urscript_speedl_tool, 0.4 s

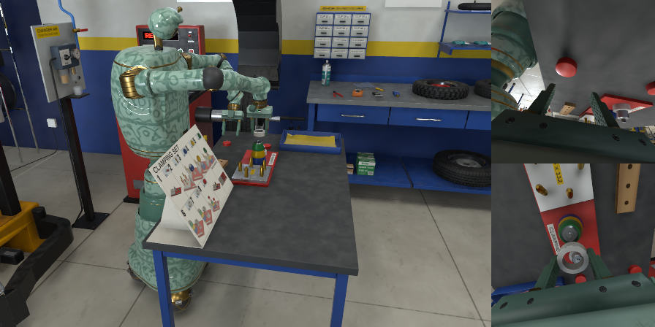R 61 571 1604, 0 100 -1, -98 0 19, 52. L -84 656 1821, -12 82 -56, 98 -1 -22, 66. Base. Camera 723, 0 41 91, 100 1 0

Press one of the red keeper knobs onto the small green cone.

speedl(in_tool([-0.063, 0.001, 0.097, 0.00, 0.00, 0.00]), a=5) # right
rq_move(158) # right
speedl(in_tool([0.016, -0.044, 0.020, 0.00, 0.00, 0.00]), a=5) # left
rq_move(103) # left
set_base([0.000, 0.000, 0.000])
